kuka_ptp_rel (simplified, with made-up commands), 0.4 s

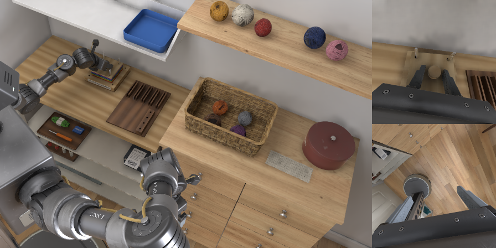R joints -13 127 16 140 -61 22 156, 327 -413 338, 0 0 -100, 0 -100 0, 110. L joints 27 20 0 77 -18 -60 -148, 707 442 85, 68 18 -71, 26 -97 0, 42. Torso joints 854. Base. Camera -32 -734 1415, 47 39 -79, 72 -68 9

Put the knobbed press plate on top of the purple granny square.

R: PTP_REL {A1 0.09, A2 -0.04, A3 -0.03, A4 0.09, A5 -0.03, A6 -0.01, A7 0.03}
L: PTP_REL {A1 -0.94, A2 -0.15, A3 1.06, A4 2.83, A5 -1.31, A6 -1.91, A7 0.72}
